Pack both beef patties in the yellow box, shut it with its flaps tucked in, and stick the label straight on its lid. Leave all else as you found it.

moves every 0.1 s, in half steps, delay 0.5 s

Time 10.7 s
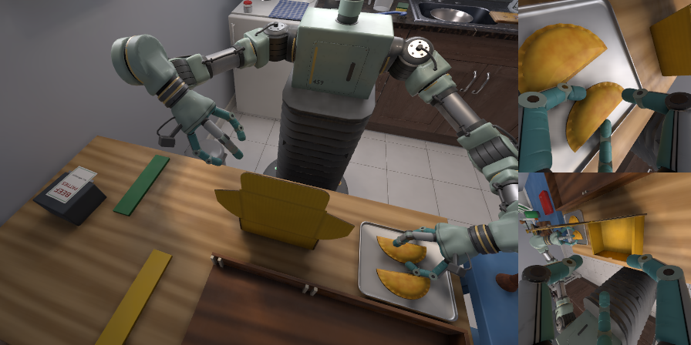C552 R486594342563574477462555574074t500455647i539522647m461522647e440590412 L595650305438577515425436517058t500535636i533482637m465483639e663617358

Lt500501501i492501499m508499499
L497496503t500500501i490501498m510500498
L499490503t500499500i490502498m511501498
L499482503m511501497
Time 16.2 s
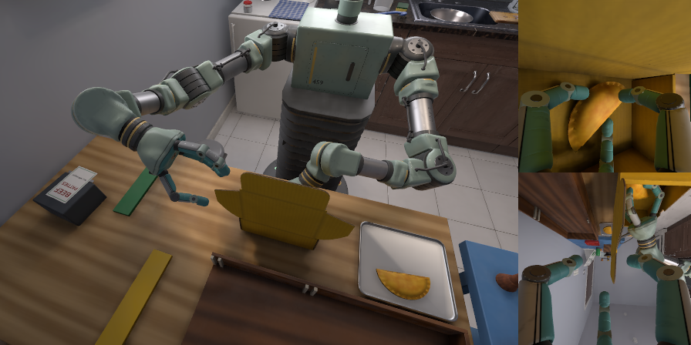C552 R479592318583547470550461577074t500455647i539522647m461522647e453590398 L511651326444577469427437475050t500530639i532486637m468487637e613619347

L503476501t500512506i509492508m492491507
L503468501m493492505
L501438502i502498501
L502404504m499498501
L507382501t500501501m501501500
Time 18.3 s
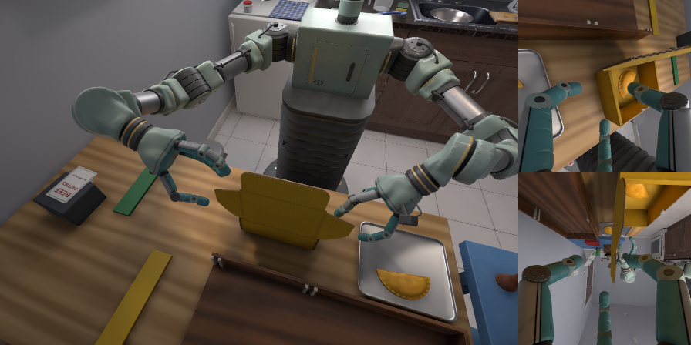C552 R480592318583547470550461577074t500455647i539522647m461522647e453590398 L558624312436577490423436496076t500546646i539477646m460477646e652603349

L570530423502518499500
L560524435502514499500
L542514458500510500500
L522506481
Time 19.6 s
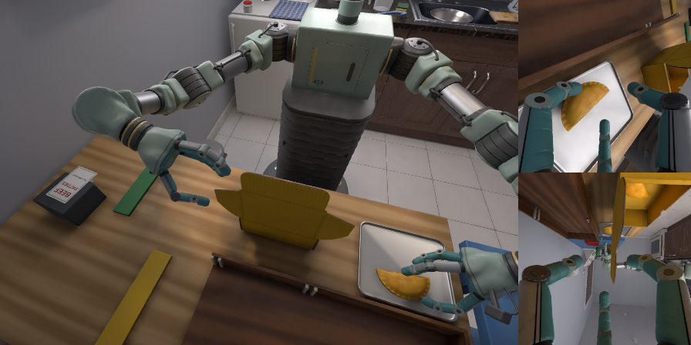C552 R480592318583547470550461577074t500455647i539522647m461522647e453590398 L589635283436577510424436512076t500546646i539477646m460477646e646595346

L498498505
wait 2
L500518504
L501538506500502500500
L502556508
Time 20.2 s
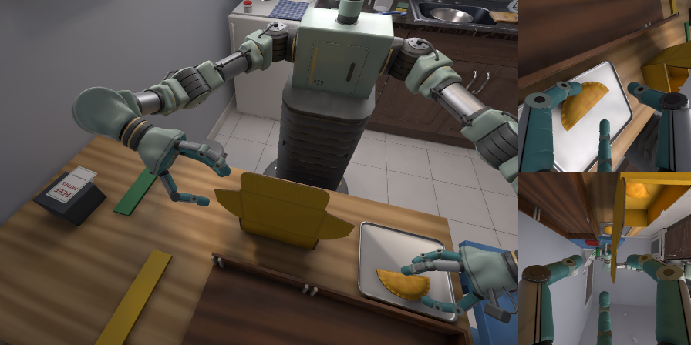C552 R480592318583547470550461577074t500455647i539522647m461522647e453590398 L589635284437577510424436512076t500546646i539477646m460477646e646595346

L501556511
L501546513500502500500
L500532515
L501518517
L502508519
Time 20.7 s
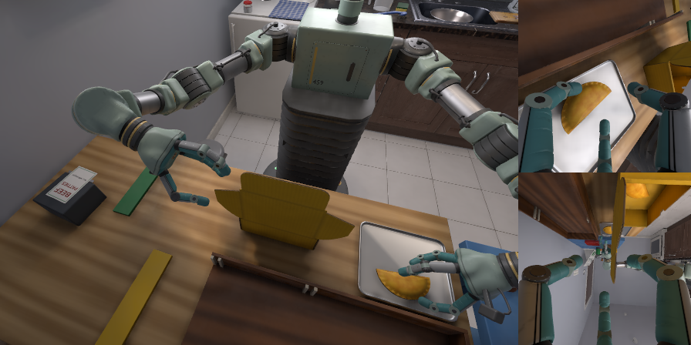C552 R480592318583547470550461577074t500455647i539522647m461522647e453590398 L589639284437577510424436513076t500546646i539477646m460477646e646597346

L503504521
L505504520
L502504514
Li499497501
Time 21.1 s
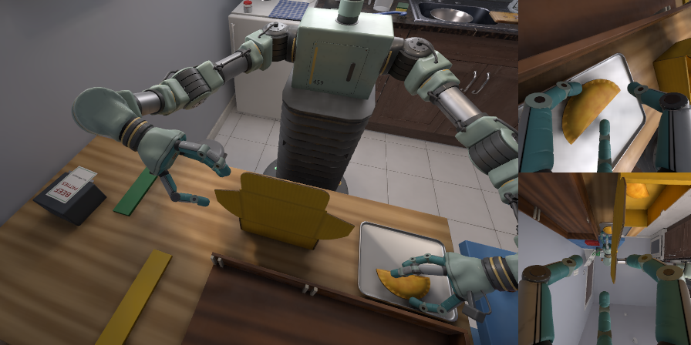C552 R480592318583547470550461577074t500455647i539522647m461522647e453590398 L589647285437577511425436513076t500546646i540477646m460477646e646602347

hold
Li499496501m499498501
hold
Lt500496498i495499498m505501496
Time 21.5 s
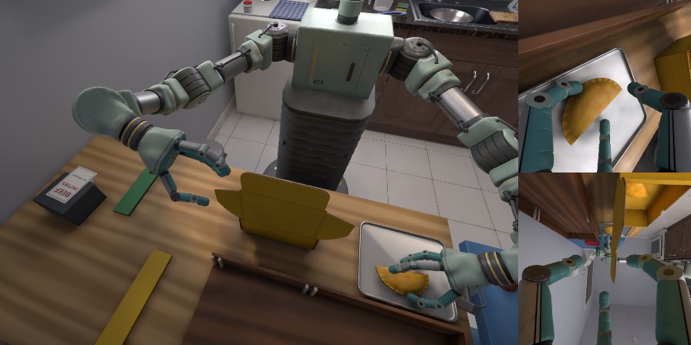C552 R480592318583547470550461577074t500455647i539522647m461522647e453590398 L589648288437577511425436514075t500546646i541479646m461478646e650603348

L498506505t500491492i488504488m505502494
L498510505t500489490m505502494
L498510505t500495494i495501494m504503494
L497508503t500497496i501499503m500499501
L497510503i501499504m500499502
L497510503t500499498
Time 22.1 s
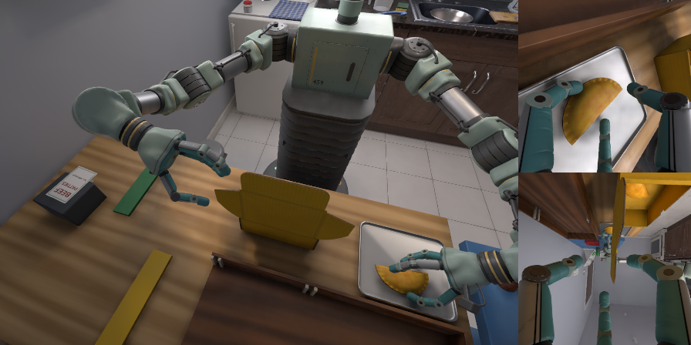C552 R480592318583547470550461577074t500455647i539522647m461522647e453590398 L589648288437577511425436514070t500544645i539480646m464479645e651604349

L497512503t500499501i496501498m504500499
Lt500500504i492503497m508502498
Lt500497503i489504496m511503496
Lt500497501i489503497m512502497
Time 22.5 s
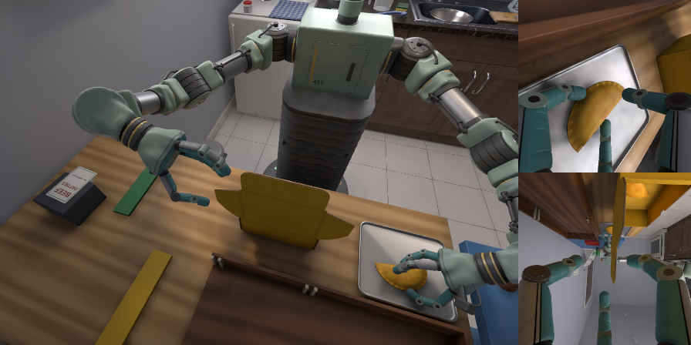C552 R480591318583547470550461577074t500455647i539522647m461522647e453590398 L589650288437577511425436513059t500535637i534481639m465482640e651605349

Li490502498m510501498
Lt500501501i492500499m508499500
L500498504t500500501i490501498m510500499
L499494503t500502501i493499499m507498500
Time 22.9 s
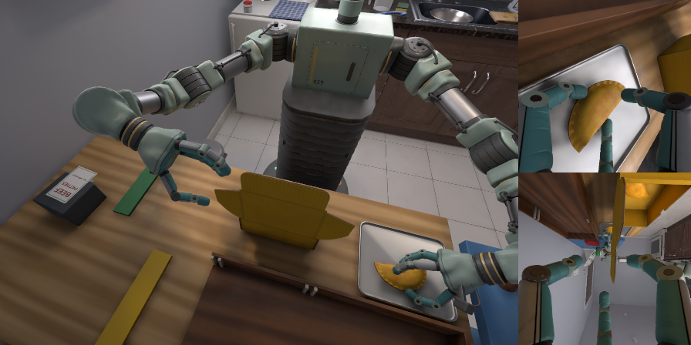C552 R480592318583547470550461577074t500455647i539522647m461522647e453590398 L589651288437577511425436513056t500534638i534484639m466485639e650605349

L499486503m507498499
L497478503t500499498i491501497m509499497
L498466505i490502496m510501496
L497454508t500497497i489503495
L494440511i489503495m511503495
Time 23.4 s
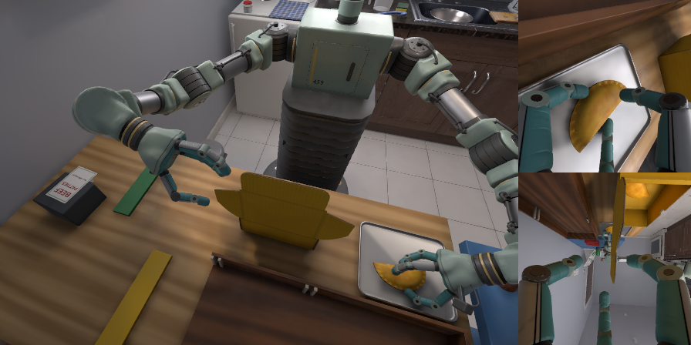C552 R480591318583547470550461577074t500455647i539522647m461522647e453590398 L589651288437577511425436513054t500533639i533486638m466487639e650605349

L489434514t500498499m511503496
L488448512t500499500
L493468508
hold
